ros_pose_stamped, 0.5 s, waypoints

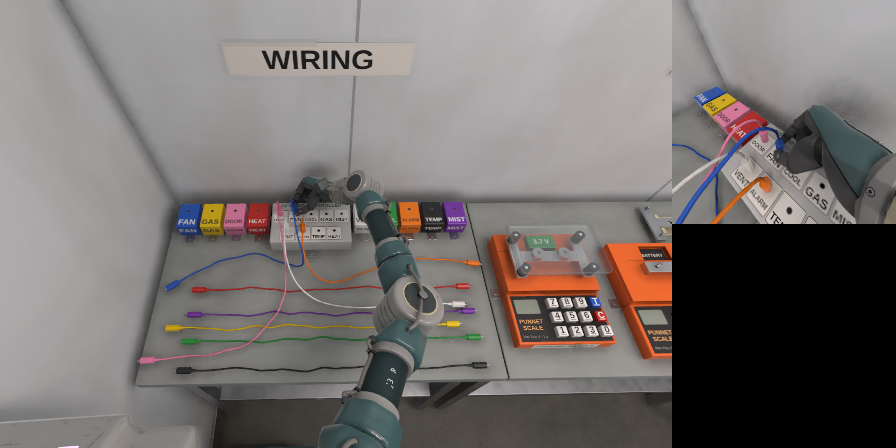R 708 -94 71, -22 57 -79, 92 39 2, 2, tips 16 36 124, 16 60 125, 7 46 63, -10 43 56, -22 42 51. Base. Camera 114 -176 910, 54 -2 -84, -2 -100 1
pose: {position: {x: 0.7077, y: -0.0941, z: 0.0705}, orientation: {x: -0.521, y: -0.789, z: -0.189, w: 0.266}}
gripper: {position: 0.0019}
thumb: {thumb_x: 0.0155, thumb_y: 0.0357, thumb_z: 0.1242}
index: {index_x: 0.0158, index_y: 0.0595, index_z: 0.1251}
middle: {middle_x: 0.0066, middle_y: 0.0456, middle_z: 0.0626}
ring: {ring_x: -0.0100, ring_y: 0.0430, ring_z: 0.0560}
little: {little_x: -0.0217, little_y: 0.0424, little_z: 0.0509}
base: {forward: 0.0000, left: 0.0000, turn_left: 0.000}

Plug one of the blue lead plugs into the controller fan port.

pose: {position: {x: 0.7071, y: -0.0934, z: 0.0639}, orientation: {x: -0.525, y: -0.788, z: -0.180, w: 0.268}}
gripper: {position: 0.0000}
thumb: {thumb_x: 0.0201, thumb_y: 0.0674, thumb_z: 0.1088}
index: {index_x: 0.0220, index_y: 0.0295, index_z: 0.1091}
middle: {middle_x: 0.0065, middle_y: 0.0449, middle_z: 0.0627}
ring: {ring_x: -0.0101, ring_y: 0.0428, ring_z: 0.0558}
little: {little_x: -0.0213, little_y: 0.0424, little_z: 0.0511}
base: {forward: -0.0001, left: 0.0000, turn_left: -0.001}
